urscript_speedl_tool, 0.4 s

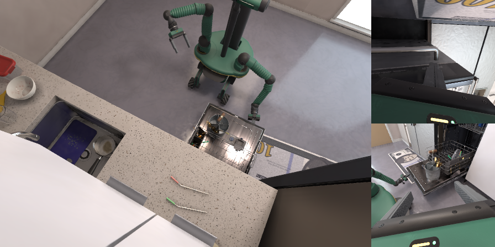R -5 1267 1087, 44 52 -73, -79 -16 -59, 110. L 673 1817 617, -22 -9 -97, 96 -20 -20, 0. Base. Camera 2000, 1 94 34, 100 -1 0

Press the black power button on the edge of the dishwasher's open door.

speedl(in_tool([0.000, 0.001, 0.000, 0.00, 0.00, 0.00]), a=5) # right
rq_move(0) # right
speedl(in_tool([0.044, -0.016, -0.019, 0.00, 0.00, 0.00]), a=5) # left
rq_move(236) # left
set_base([0.000, 0.000, 0.000])
